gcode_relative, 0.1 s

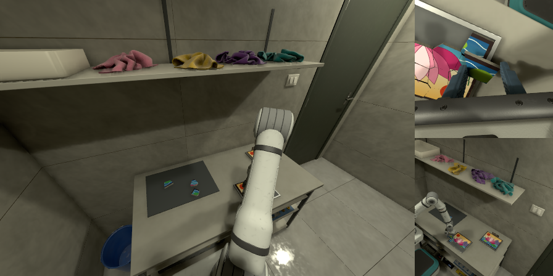R 364 -303 58, 1 0 -100, -46 89 0, 50. Base. Camera 5 116 824, 76 -32 -56, -39 -92 0

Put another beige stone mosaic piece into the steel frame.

G91 G1 X-8.8 Y-17.7 Z-3.6 A0.0 B0.0 C0.8 S45.1
